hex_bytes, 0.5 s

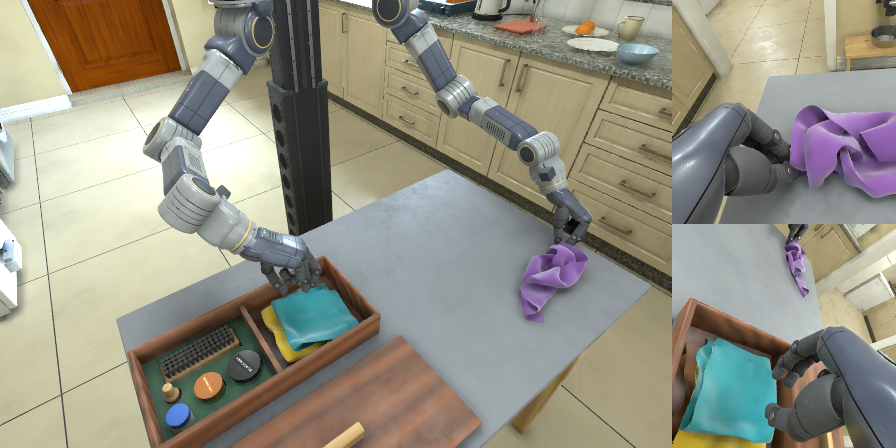R -91 524 447, 13 98 -15, 97 -9 21, 24, tips 15 27 124, 24 66 125, 6 66 125, -10 40 66, -22 39 60. L 519 633 648, -17 93 -33, -89 0 47, 0, tips 14 -44 125, 24 -52 126, 5 -47 125, -10 -40 58, -21 -40 52. Base. Camera 654, -2 65 76, 100 3 0

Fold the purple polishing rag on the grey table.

800800800800800800BEC8008008008008008008008008008008008008008008008AE8246938417108E2FFF8008008008008008008008008007FE7F07EB7FC7F57F3800800800
